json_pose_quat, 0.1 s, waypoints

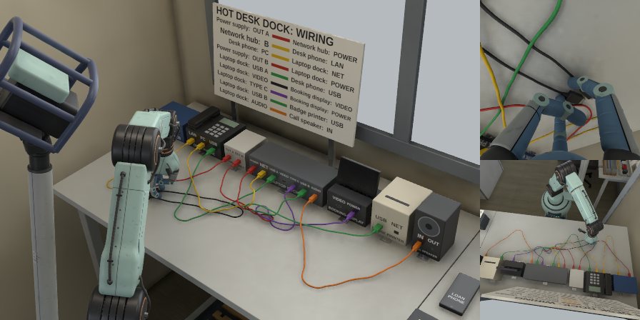R 422 328 16, -6 11 -99, -54 83 12, 33, tips 0 29 102, 20 11 146, -19 11 146. Base. Camera -504 -883 1179, 59 56 -58, 65 -76 -7
{"arm": {"position": [0.422, 0.328, 0.016], "rotation": [0.014, 0.282, -0.957, -0.060], "gripper": 0.033, "thumb": [0.000, 0.029, 0.102], "index": [0.020, 0.011, 0.146], "middle": [-0.019, 0.011, 0.146]}, "base": [0.000, 0.000, 0.000]}

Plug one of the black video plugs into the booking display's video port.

{"arm": {"position": [0.430, 0.332, 0.016], "rotation": [0.015, 0.288, -0.956, -0.059], "gripper": 0.034, "thumb": [0.000, 0.029, 0.103], "middle": [-0.020, 0.011, 0.147]}, "base": [0.000, -0.001, 0.000]}
